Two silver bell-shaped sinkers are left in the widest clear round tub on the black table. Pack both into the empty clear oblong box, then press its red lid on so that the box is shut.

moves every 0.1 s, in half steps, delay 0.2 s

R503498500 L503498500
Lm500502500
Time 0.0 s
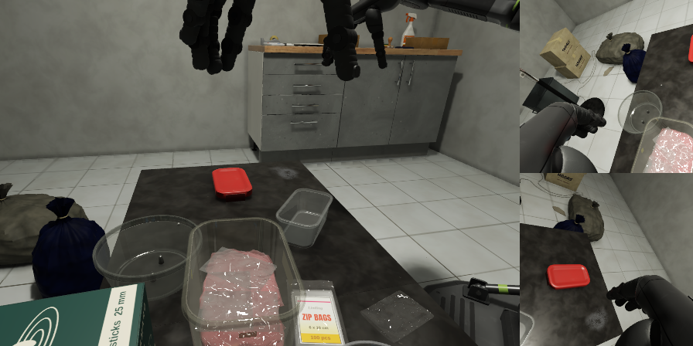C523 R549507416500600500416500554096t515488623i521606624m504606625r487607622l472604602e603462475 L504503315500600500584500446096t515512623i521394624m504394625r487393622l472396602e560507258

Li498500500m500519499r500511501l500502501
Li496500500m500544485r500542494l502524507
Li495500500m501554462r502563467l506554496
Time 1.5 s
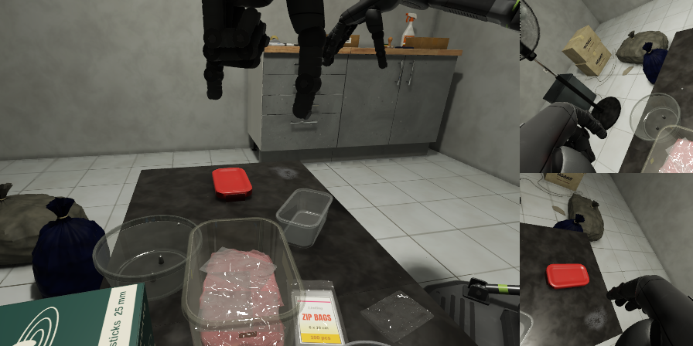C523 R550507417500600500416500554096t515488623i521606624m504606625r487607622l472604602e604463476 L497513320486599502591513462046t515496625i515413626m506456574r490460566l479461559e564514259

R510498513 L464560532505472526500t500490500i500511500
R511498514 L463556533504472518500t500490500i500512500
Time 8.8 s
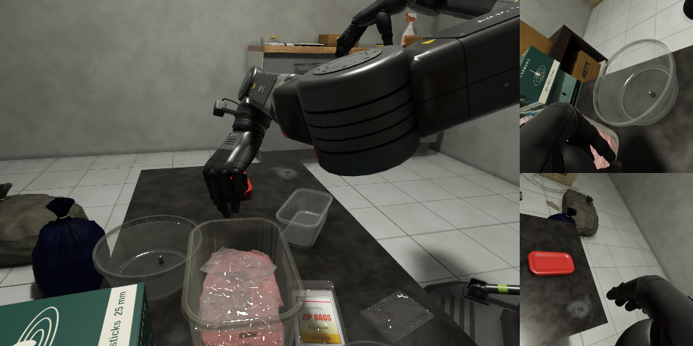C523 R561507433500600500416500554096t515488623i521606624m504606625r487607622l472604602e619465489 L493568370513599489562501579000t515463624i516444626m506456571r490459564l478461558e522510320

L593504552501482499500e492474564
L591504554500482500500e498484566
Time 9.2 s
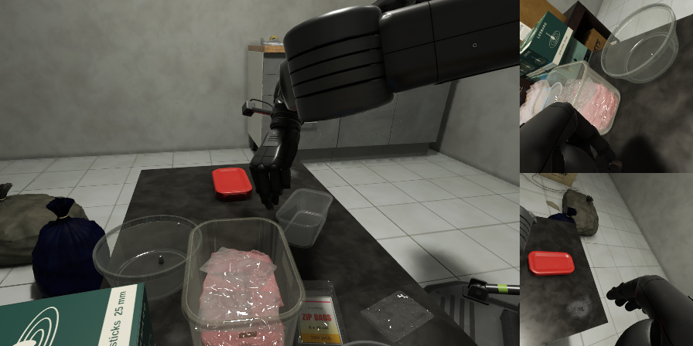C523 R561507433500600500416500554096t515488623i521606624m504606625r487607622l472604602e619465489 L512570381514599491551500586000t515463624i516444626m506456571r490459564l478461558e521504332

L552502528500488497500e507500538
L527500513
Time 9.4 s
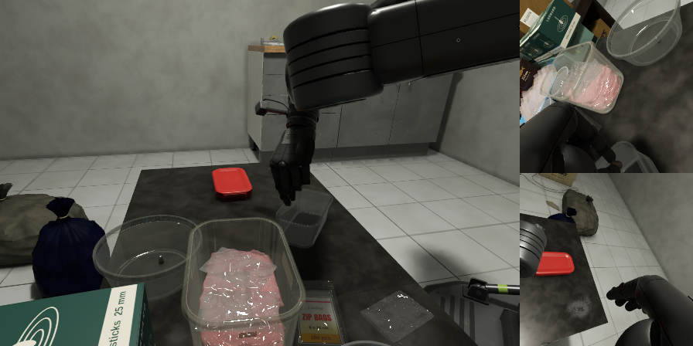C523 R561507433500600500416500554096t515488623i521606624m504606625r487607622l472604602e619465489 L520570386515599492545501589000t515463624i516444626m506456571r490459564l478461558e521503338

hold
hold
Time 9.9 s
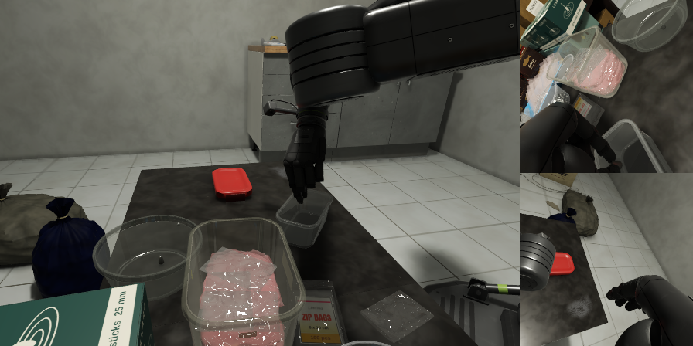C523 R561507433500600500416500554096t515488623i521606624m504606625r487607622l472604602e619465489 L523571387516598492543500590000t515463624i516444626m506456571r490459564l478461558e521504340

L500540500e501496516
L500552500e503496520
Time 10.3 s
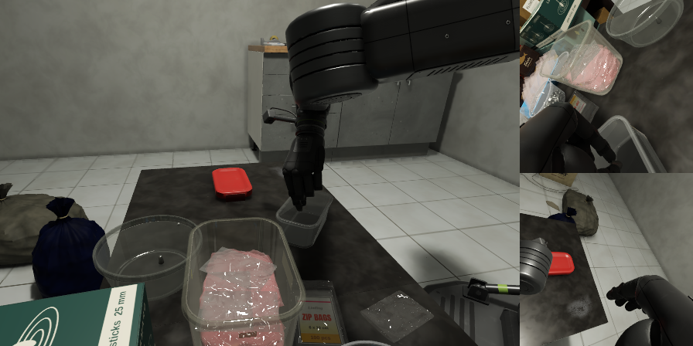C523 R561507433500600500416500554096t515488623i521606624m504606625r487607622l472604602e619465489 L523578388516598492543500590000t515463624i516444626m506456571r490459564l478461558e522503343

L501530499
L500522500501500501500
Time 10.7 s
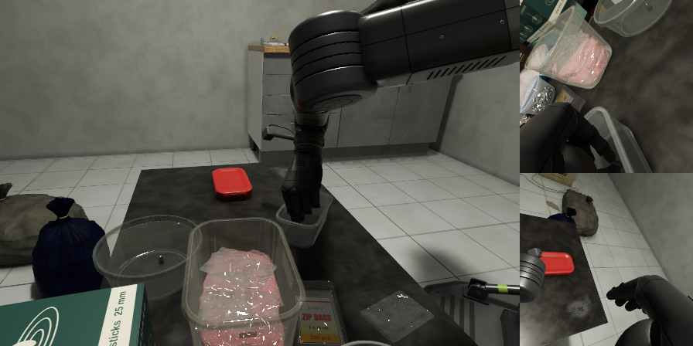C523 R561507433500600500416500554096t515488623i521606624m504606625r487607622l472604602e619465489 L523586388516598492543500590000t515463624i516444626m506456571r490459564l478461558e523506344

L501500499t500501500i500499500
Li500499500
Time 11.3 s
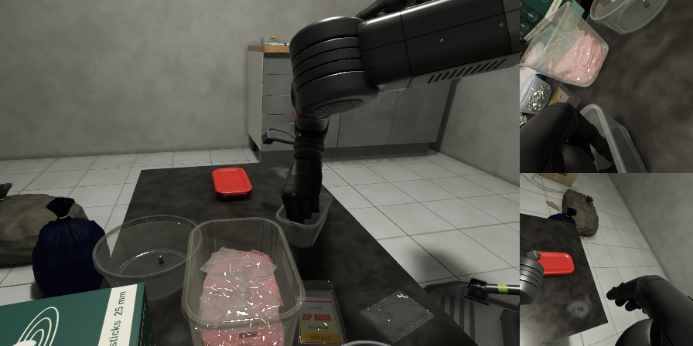C523 R561507433500600500416500554096t515488623i521606624m504606625r487607622l472604602e619465489 L523588387516598492543500590001t515465624i516442626m506456571r490459564l478461558e523506345

Lr500500502
Ll501500501
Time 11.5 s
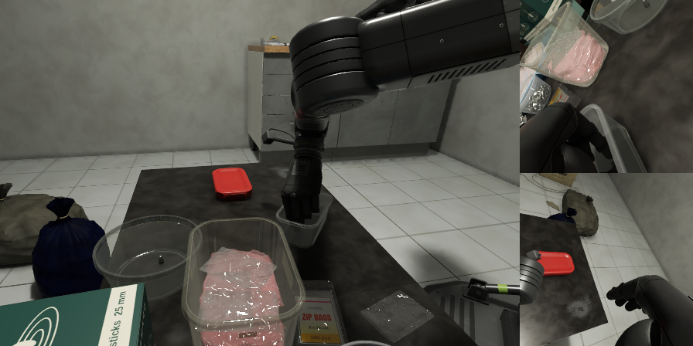C523 R561507433500600500416500554096t515488623i521606624m504606625r487607622l472604602e619465489 L523588387516598492543500590007t515469624i515438626m506456572r490459564l478461558e523506345

Lm500500501r500501501l501500501
hold
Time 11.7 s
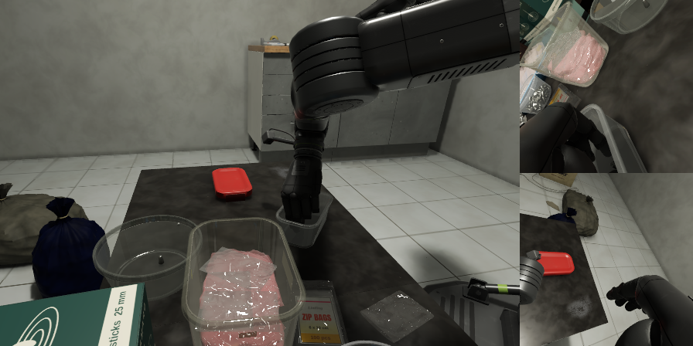C523 R561507433500600500416500554096t515488623i521606624m504606625r487607622l472604602e619465489 L523588387516598492543500590008t515469624i515437625m506456574r490460566l479461559e523506344

hold
L501474499
L501448499e490468496
L500420500e486434500
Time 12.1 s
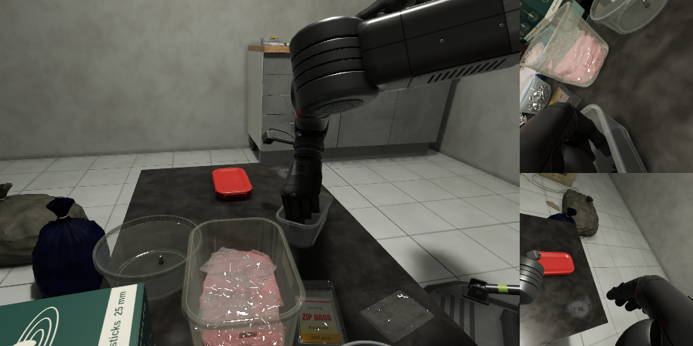C523 R561507433500600500416500554096t515488623i521606624m504606625r487607622l472604602e619465489 L523587387516598492543500590008t515469624i515437625m506456574r490460566l479461559e523506344

L494406497500502500500e484420498
L468422487500508500500e488436481
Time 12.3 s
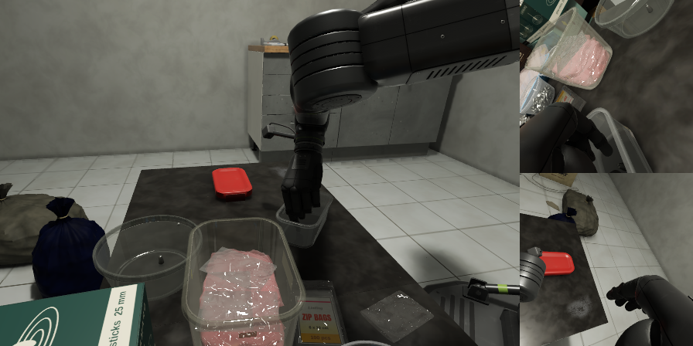C523 R561507433500600500416500554096t515488623i521606624m504606625r487607622l472604602e619465489 L523581387515599493543500590008t515469624i515437625m506456574r490460566l479461559e521499344

L437450472499514499500e489458466
L416480462499516499500e491476462
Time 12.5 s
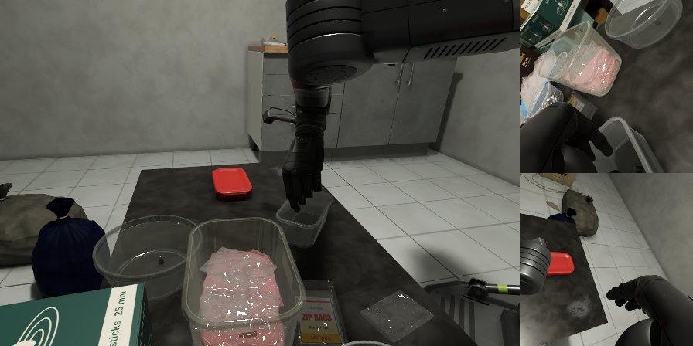C523 R561507433500600500416500554096t515488623i521606624m504606625r487607622l472604602e619465489 L522571387515599493544500590008t515469624i515437625m506456574r490460566l479461559e520491342

L406496460500518500500e493486462
L404502462500520500500e496490465
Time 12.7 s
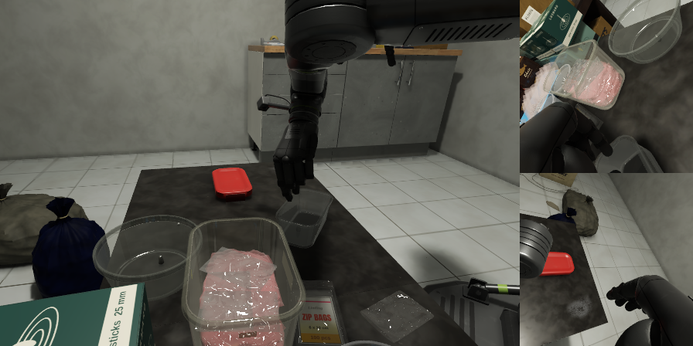C523 R561507433500600500416500554096t515488623i521606624m504606625r487607622l472604602e619465489 L514567384515598491549500587008t515469624i515437625m506456574r490460566l479461559e519488337

L403500460500520503500e498490469
L404502459500520503500
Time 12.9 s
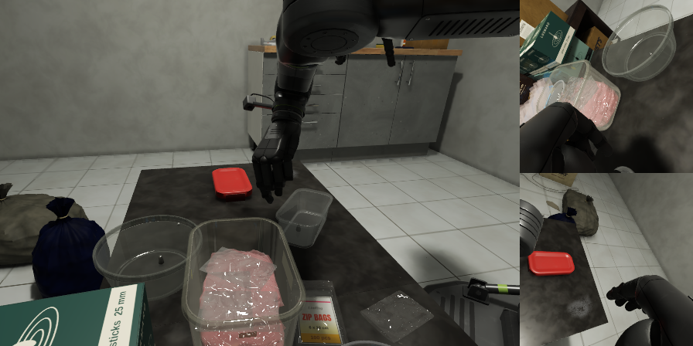C523 R561507433500600500416500554096t515488623i521606624m504606625r487607622l472604602e619465489 L504567379515598490555500583008t515469624i515437625m506456574r490460566l479461559e518487333

L402502459500522500500
L403502460500522500500
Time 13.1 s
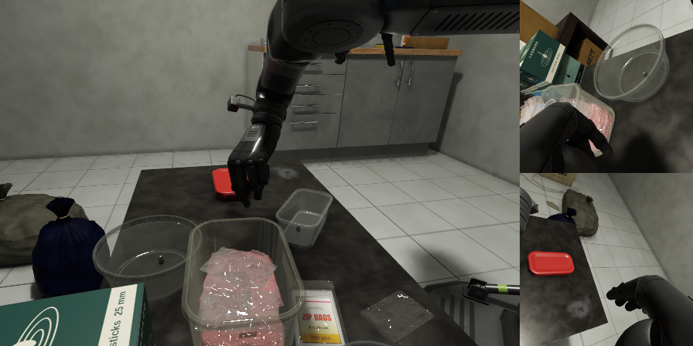C523 R561507433500600500416500554096t515488623i521606624m504606625r487607622l472604602e619465489 L493568375514598489561500579008t515469624i515437625m506456574r490460566l479461559e518486330

L404502459500520503500
L406502460500520503500e500502492
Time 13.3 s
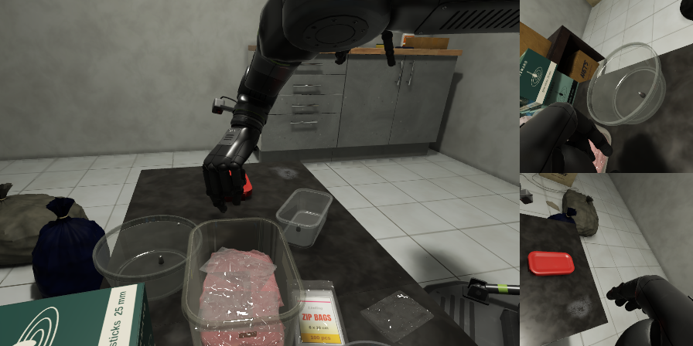C523 R561507433500600500416500554096t515488623i521606624m504606625r487607622l472604602e619465489 L482568371514598488567499574008t515469624i515437625m506456574r490460566l479461559e518487327

L410502462501520501500
L427500471501516501500
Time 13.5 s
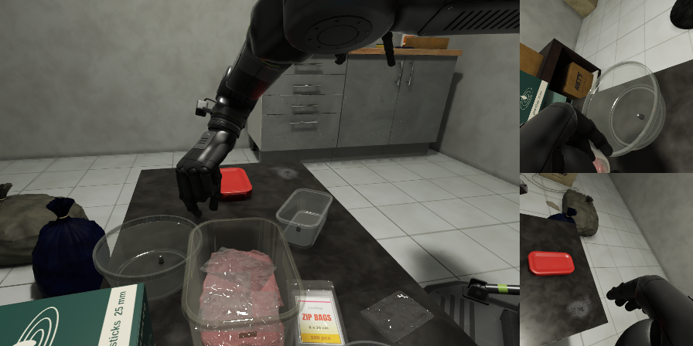C523 R561507433500600500416500554096t515488623i521606624m504606625r487607622l472604602e619465489 L472569366513598487572500569008t515469624i515437625m506456574r490460566l479461559e518487326

L447500477500512503500
L472500488
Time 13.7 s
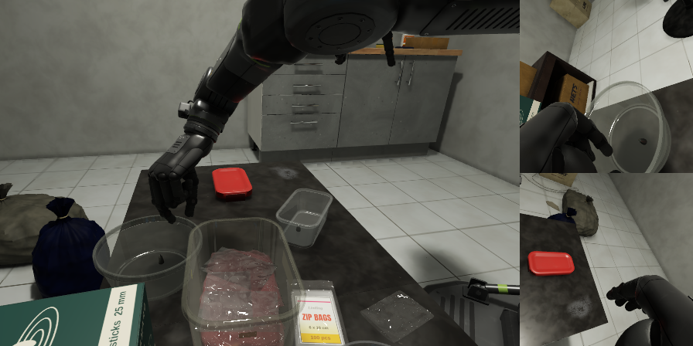C523 R561507433500600500416500554096t515488623i521606624m504606625r487607622l472604602e619465489 L463569362512598487577499564008t515469624i515436625m506456574r490460566l479461559e518488325

L492498497
hold
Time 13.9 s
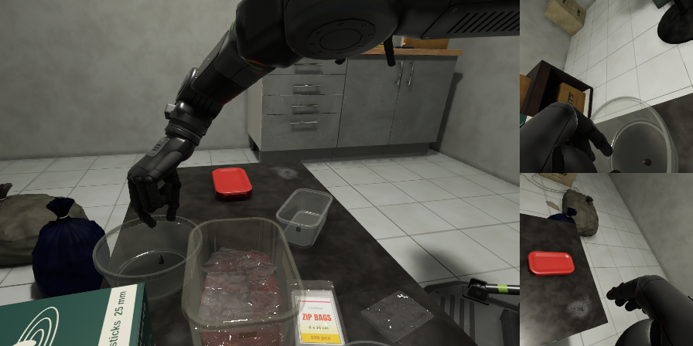C523 R561507433500600500416500554096t515488623i521606624m504606625r487607622l472604602e619465489 L457569360511598486579500561008t515469624i515436625m506456574r490460566l479461559e518488325

hold
hold
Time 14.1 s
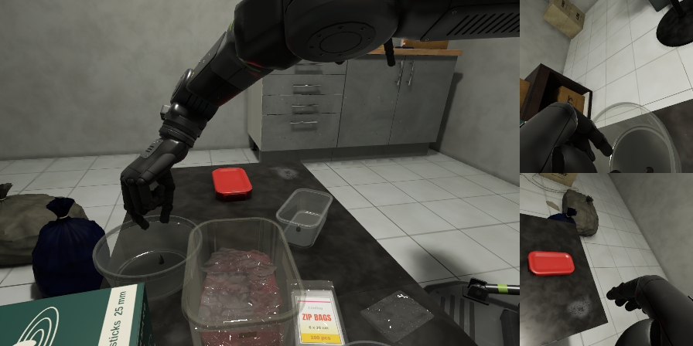C523 R561507433500600500416500554096t515488623i521606624m504606625r487607622l472604602e619465489 L457569360511598486579500561008t515469624i515436625m506456574r490460566l479461559e518488325

hold
L503498503
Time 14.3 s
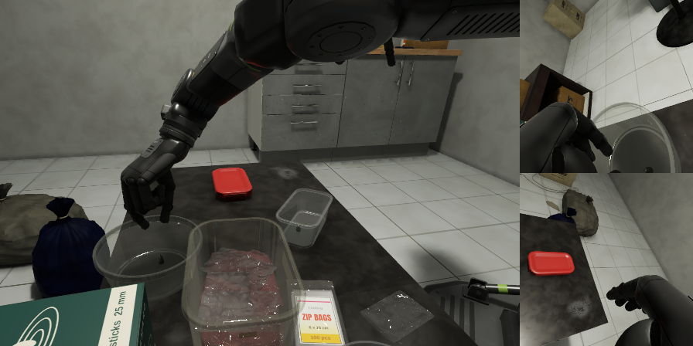C523 R561507433500600500416500554096t515488623i521606624m504606625r487607622l472604602e619465489 L457569360510598486579500561008t515469624i515436625m506456574r490460566l479461559e518488325

hold
hold
L503496500
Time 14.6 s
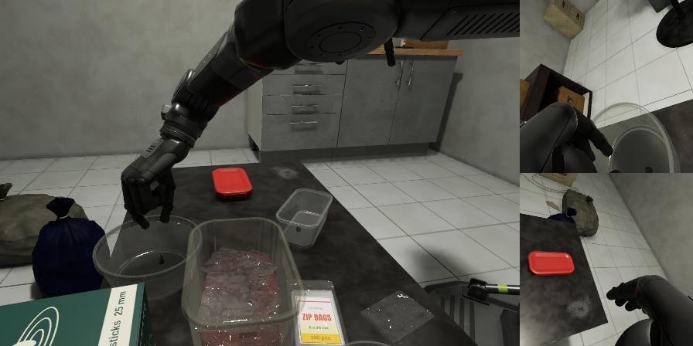C523 R561507433500600500416500554096t515488623i521606624m504606625r487607622l472604602e619465489 L457569360510598486579500561008t515469624i515436625m506456574r490460566l479461559e518489325

hold
L503500500
L504520499
L504544499
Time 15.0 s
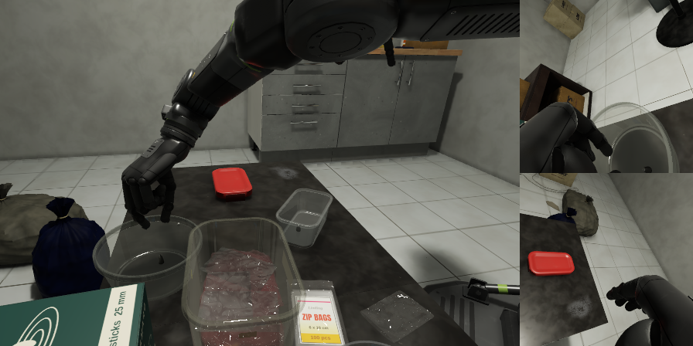C523 R561507433500600500416500554096t515488623i521606624m504606625r487607622l472604602e619465489 L457570360510598486579500561008t515469624i515436625m506456574r490460566l479461559e518489325

L504560499
L501560499e505536526
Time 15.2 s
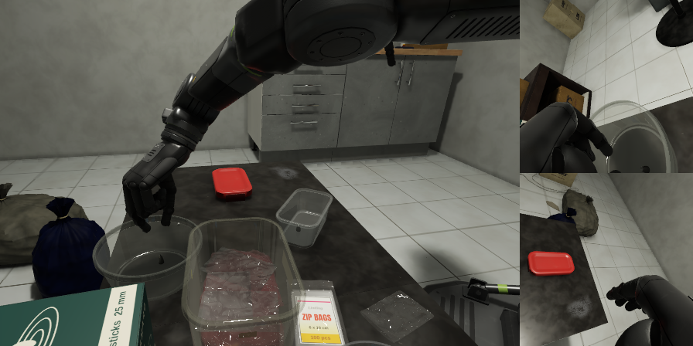C523 R561507433500600500416500554096t515488623i521606624m504606625r487607622l472604602e619465489 L457574360511598486579500561008t515469624i515436625m506456574r490460566l479461559e518491327

L501548499
L501532501
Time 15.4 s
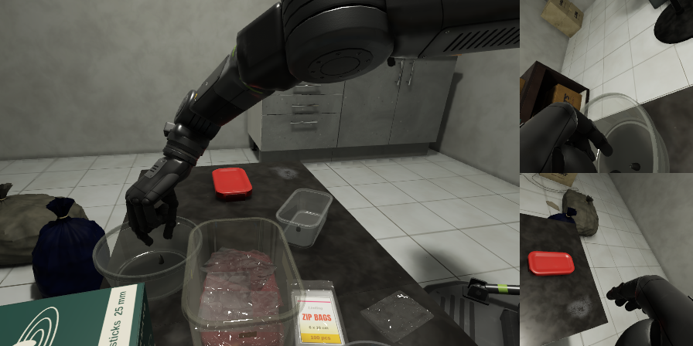C523 R561507433500600500416500554096t515488623i521606624m504606625r487607622l472604602e619465489 L457581360511598486579500561008t515469624i515436625m506456574r490460566l479461559e519495329

L503522500
L503518500
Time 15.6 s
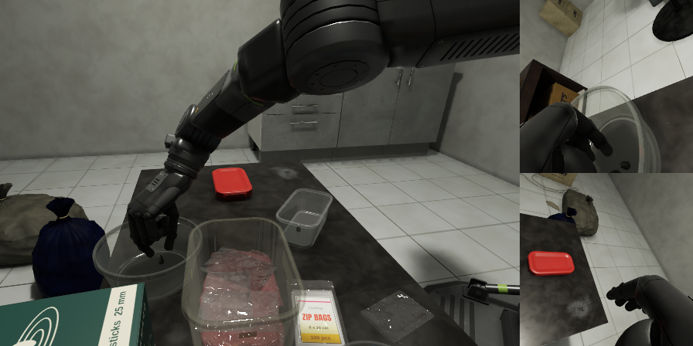C523 R561507433500600500416500554096t515488623i521606624m504606625r487607622l472604602e619465489 L457585360511598486579500561008t515469624i515436625m506456574r490460566l479461559e519498330

hold
L501500501
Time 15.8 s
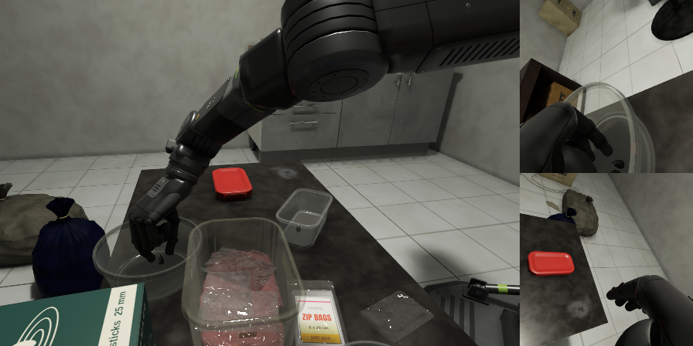C523 R561507433500600500416500554096t515488623i521606624m504606625r487607622l472604602e619465489 L457588360511598486579500561008t515469624i515436625m506456574r490460566l479461559e519499331

hold
Lt500495500i500504500
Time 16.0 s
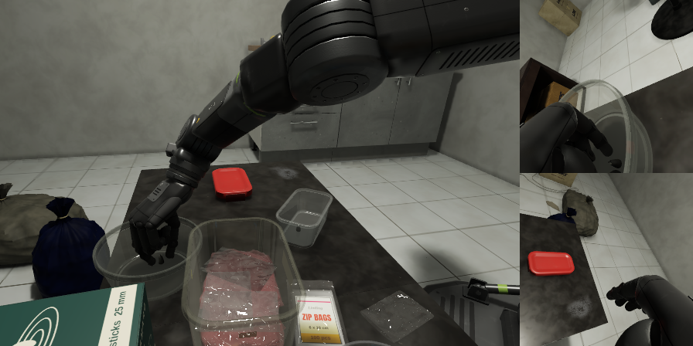C523 R561507433500600500416500554096t515488623i521606624m504606625r487607622l472604602e619465489 L457588360511598486579500561008t515469624i515436625m506456574r490460566l479461559e519500332

hold
Lt500495500i500504500
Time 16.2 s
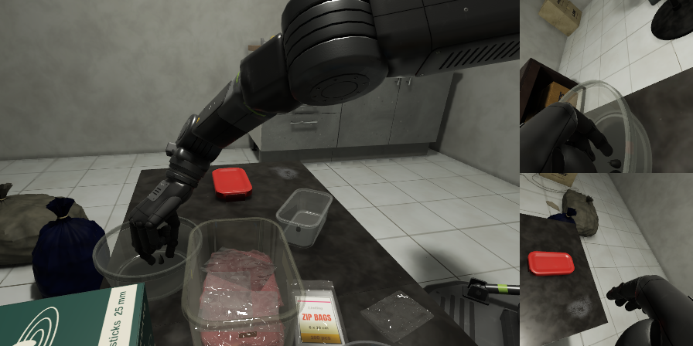C523 R561507433500600500416500554096t515488623i521606624m504606625r487607622l472604602e619465489 L457588360511598486579500561006t515468624i515437625m506456574r490460566l479461559e519500332

Lt500495500i500504500
Lt500496500i500504500
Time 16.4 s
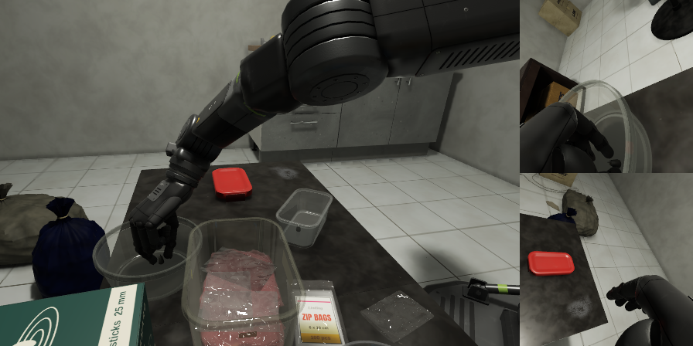C523 R561507433500600500416500554096t515488623i521606624m504606625r487607622l472604602e619465489 L457588360511598486579500561001t515465624i516440625m506456574r490460566l479461559e519500332

Lt500496500i500505500
Lt500499500i500501500
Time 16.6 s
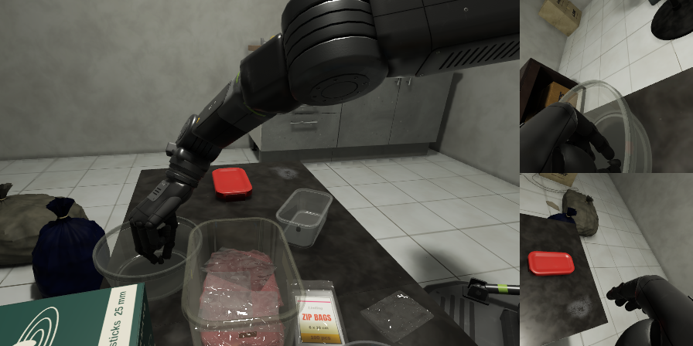C523 R561507433500600500416500554096t515488623i521606624m504606625r487607622l472604602e619465489 L457588360510598486579500561000t515462625i516442626m506456574r490460566l479461559e519500332

Lt500498499i500502499m500500499r500500499l500500499
Lm500500498r500499498
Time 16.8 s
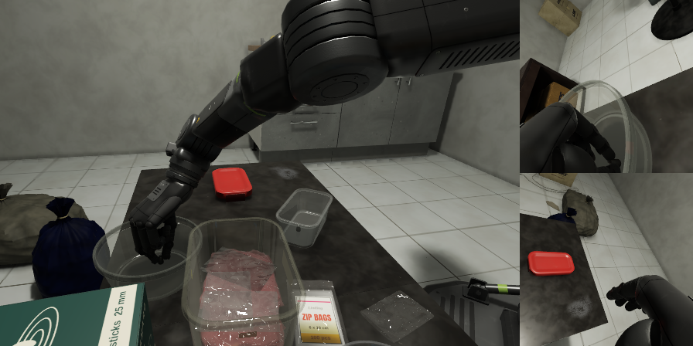C523 R561507433500600500416500554096t515488623i521606624m504606625r487607622l472604602e619465489 L457588360510598486579500561000t515462625i516443626m506456574r490460566l479461559e519500332

Lt501496499i501504499l500500498
Lm500500498
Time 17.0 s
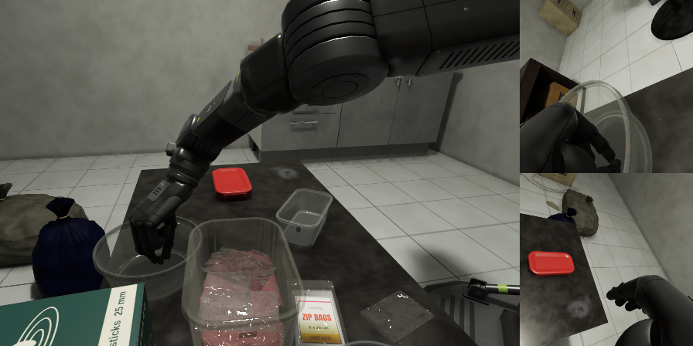C523 R561507433500600500416500554096t515488623i521606624m504606625r487607622l472604602e619465489 L457588360510598486579500561000t515462624i516443626m507456573r490460565l479461559e519500332

Lr500500499
Lt500496499
L503490500
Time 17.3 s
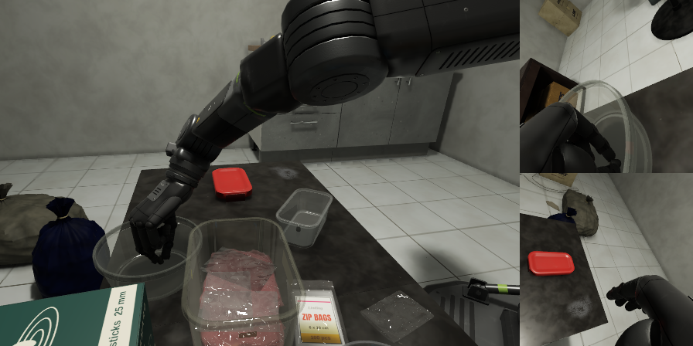C523 R561507433500600500416500554096t515488623i521606624m504606625r487607622l472604602e619465489 L457588360510598486579500561000t515462625i516443626m507456571r490459564l479461557e519500332

L503478500
L501456499
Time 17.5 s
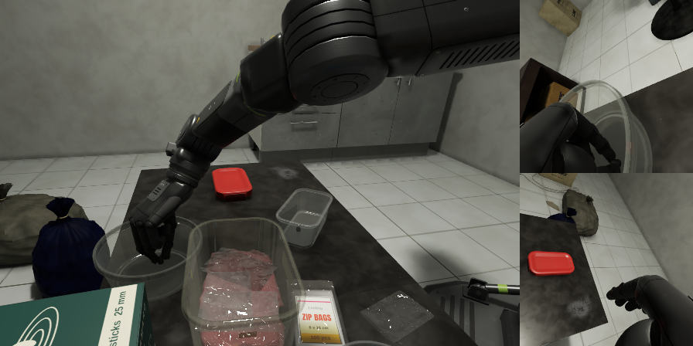C523 R561507433500600500416500554096t515488623i521606624m504606625r487607622l472604602e619465489 L457588360511598486579500561000t515462625i516443626m507456571r490459564l479461557e519500331

L501432499
L510414504e493448479
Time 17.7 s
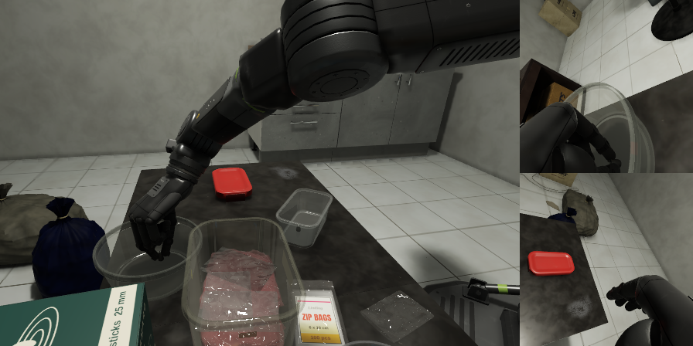C523 R561507433500600500416500554096t515488623i521606624m504606625r487607622l472604602e619465489 L457584360510598486579500561000t515461625i516443626m507456571r490459563l479461557e519497330

L525410512500496500500e496444482
L549430525500492500500e497458491
